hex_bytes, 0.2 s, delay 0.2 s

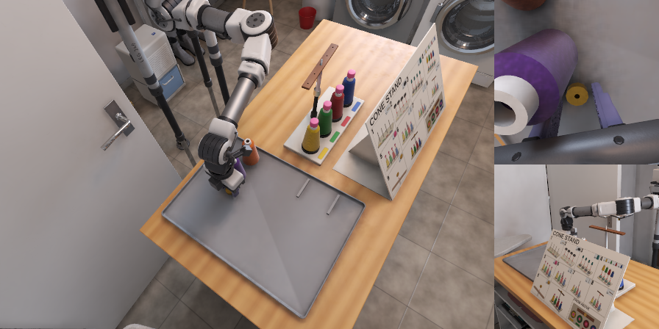R -139 794 378, 0 100 0, 77 0 -64, 39. Base. Camera 820, -9 86 50, 99 11 0

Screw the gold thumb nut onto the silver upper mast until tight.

803800806800800800FF4800800800
